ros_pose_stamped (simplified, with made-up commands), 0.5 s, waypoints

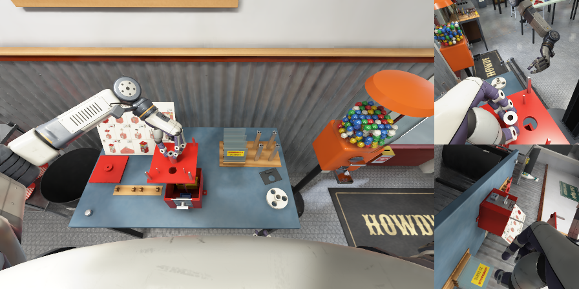R 205 -159 159, 93 -3 -35, 3 100 0, 7, tips 15 31 125, 15 63 126, 6 43 74, -10 40 66, -21 39 60. L 416 147 376, -46 -1 -89, 4 100 -4, 14, tips 15 -30 125, 24 -59 126, 6 -58 125, -10 -43 56, -22 -41 51. Base. Head 0 56. Camera 121 0 865, 56 0 -83, 0 -100 0
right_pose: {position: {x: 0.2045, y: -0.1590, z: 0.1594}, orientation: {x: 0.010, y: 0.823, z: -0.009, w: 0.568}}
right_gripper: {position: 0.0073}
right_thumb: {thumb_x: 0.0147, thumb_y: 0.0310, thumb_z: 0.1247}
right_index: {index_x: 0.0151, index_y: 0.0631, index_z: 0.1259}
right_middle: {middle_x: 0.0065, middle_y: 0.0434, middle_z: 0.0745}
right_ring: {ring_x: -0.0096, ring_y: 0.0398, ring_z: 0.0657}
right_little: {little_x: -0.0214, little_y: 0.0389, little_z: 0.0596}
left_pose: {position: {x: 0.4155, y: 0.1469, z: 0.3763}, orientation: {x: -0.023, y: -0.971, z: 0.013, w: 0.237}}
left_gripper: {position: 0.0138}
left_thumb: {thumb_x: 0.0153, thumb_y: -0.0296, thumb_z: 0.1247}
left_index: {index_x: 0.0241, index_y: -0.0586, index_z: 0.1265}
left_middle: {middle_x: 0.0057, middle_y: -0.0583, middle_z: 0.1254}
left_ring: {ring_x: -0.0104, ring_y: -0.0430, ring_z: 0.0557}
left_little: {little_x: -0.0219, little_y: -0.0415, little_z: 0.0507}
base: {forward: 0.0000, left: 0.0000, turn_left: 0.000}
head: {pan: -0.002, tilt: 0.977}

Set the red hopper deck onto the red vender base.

right_pose: {position: {x: 0.2044, y: -0.1592, z: 0.1596}, orientation: {x: 0.010, y: 0.823, z: -0.009, w: 0.568}}
right_thumb: {thumb_x: 0.0149, thumb_y: 0.0310, thumb_z: 0.1248}
right_index: {index_x: 0.0146, index_y: 0.0639, index_z: 0.1258}
right_middle: {middle_x: 0.0064, middle_y: 0.0427, middle_z: 0.0739}
right_ring: {ring_x: -0.0097, ring_y: 0.0399, ring_z: 0.0658}
right_little: {little_x: -0.0211, little_y: 0.0396, little_z: 0.0598}
left_pose: {position: {x: 0.4155, y: 0.1469, z: 0.3655}, orientation: {x: -0.019, y: -0.971, z: 0.014, w: 0.237}}
left_gripper: {position: 0.0003}
left_thumb: {thumb_x: 0.0183, thumb_y: -0.0477, thumb_z: 0.1195}
left_index: {index_x: 0.0216, index_y: -0.0463, index_z: 0.1222}
left_middle: {middle_x: 0.0055, middle_y: -0.0525, middle_z: 0.1230}
left_ring: {ring_x: -0.0106, ring_y: -0.0433, ring_z: 0.0554}
left_little: {little_x: -0.0214, little_y: -0.0414, little_z: 0.0506}
base: {forward: 0.0000, left: 0.0002, turn_left: 0.000}
head: {pan: -0.003, tilt: 0.977}
